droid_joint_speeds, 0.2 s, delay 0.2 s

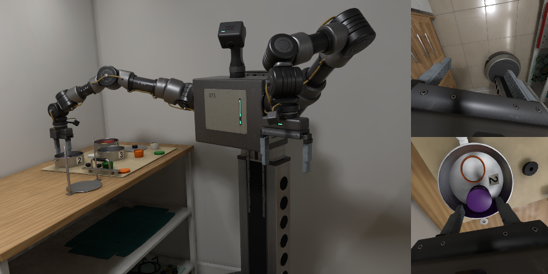R joints -56 126 -13 52 -26 55 91, 431 -788 928, 0 0 -100, -24 97 0, 65. L joints -27 132 25 105 -70 33 130, 452 475 1083, 0 0 -100, 0 -100 0, 110. Torso joints 696. Base. Camera 1290 1008 1368, -70 -68 -21, -69 72 -4

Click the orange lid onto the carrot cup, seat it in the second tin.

[0.80, 0.12, -0.33, 1.17, -0.04, -0.64, 0.28, 0.41, 0.00, 0.01, 0.00, -0.01, 0.00, 0.01, -0.01, 0.00, -0.003, 0.000, 0.000, 0.00]
